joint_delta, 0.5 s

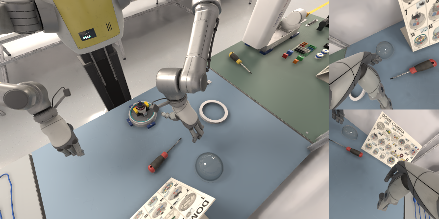R joints 98 82 -113 127 -133 48 -94, 516 -298 143, 0 0 -100, 100 0 0, 23, tips 15 23 122, 17 78 124, 7 47 80, -11 43 71. L joints 98 34 -108 74 -88 60 -96, 666 47 123, -30 -11 -95, -88 -36 32, 104, tips 6 29 124, 25 -130 124, 6 -130 124, -11 -131 120. Torso joints 782. Base. Camera 916 -170 705, -49 32 -81, 59 81 -4

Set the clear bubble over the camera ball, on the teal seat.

R500501500501500500500501t500500500m500500500r500500500 L457482514344429377277500t500491505i500511506m500510506r500508506 B500500500
